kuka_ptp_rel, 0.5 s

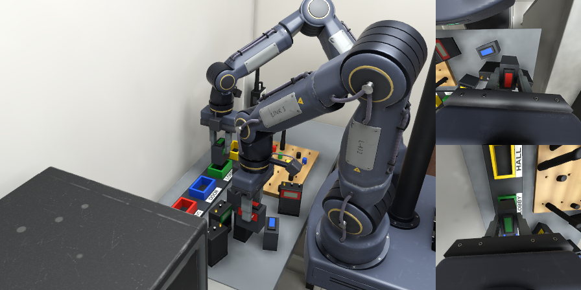R joints -2 47 29 91 -44 64 -40, 488 -57 100, 0 0 -100, -100 0 0, 35. L joints -12 0 -3 135 -26 51 21, 279 211 138, 0 0 -100, 10 100 0, 35. Torso joints 540. Base. Camera 17 915 763, 38 -77 -52, -89 -45 1

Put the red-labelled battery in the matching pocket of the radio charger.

R: GRIP(0.4)
L: PTP_REL {A1 -0.96, A2 4.73, A3 0.90, A4 -10.00, A5 2.18, A6 5.42, A7 18.75}
L: GRIP(0.0)
